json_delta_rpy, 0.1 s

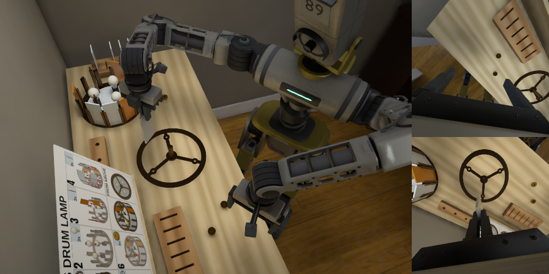R 363 -366 292, 1 1 -100, -12 99 1, 5. L 441 49 247, 0 0 -100, 0 -100 0, 110. Base. Camera 741 76 969, -50 -30 -81, -55 83 4

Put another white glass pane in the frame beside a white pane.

{"right": {"position": {"x": -17.0, "y": -18.4, "z": -4.6}, "rotation": {"roll": -0.2, "pitch": 0.3, "yaw": 3.3}, "grip": 0.00}}
